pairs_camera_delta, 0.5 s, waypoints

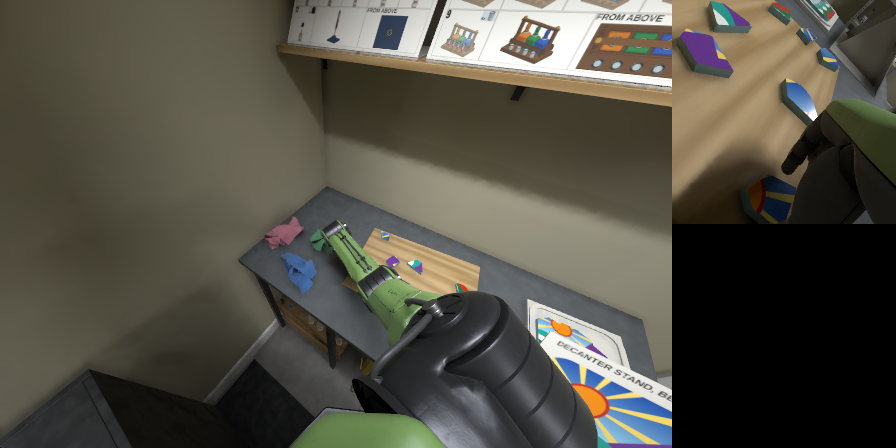R 88 203 854, -4 77 64, 90 30 -32, 31, tips 15 15 124, 15 79 126, 6 44 74, -10 40 66. Base. Head -40 45. Camera 792, 0 -70 -72

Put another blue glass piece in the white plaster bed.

position x=+0 y=+5 z=+6 rotation rx=-0.5 ry=+0.0 rz=+0.3 grip=+1 thumb thumb_x=+0 thumb_y=+1 thumb_z=+0 index index_x=+0 index_y=+0 index_z=+0 middle middle_x=+0 middle_y=+0 middle_z=+0 ring ring_x=+0 ring_y=+0 ring_z=-1 | base forward=+0 left=+0 turn_left=+0.0 | head pan=+0.2 tilt=+0.0
